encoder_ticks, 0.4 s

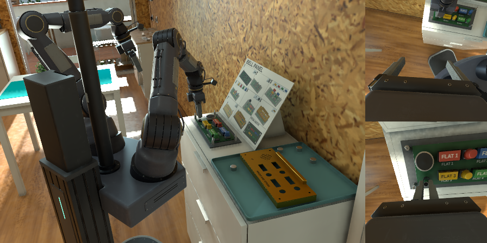R joints -46 62 -31 75 7 54 58, 528 31 863, 6 -4 -100, -57 -82 0, 13. L joints 1 -15 13 111 -11 72 -19, 336 213 1123, 27 -15 -95, -50 -86 0, 110. Torso joints 486. Base. Camera -556 -874 1493, 66 62 -43, 66 -75 -7
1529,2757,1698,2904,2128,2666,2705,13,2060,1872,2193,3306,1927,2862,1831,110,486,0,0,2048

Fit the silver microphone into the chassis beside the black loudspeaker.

1530,2760,1697,2908,2129,2661,2708,0,2060,1872,2193,3306,1927,2862,1831,110,486,0,0,2048
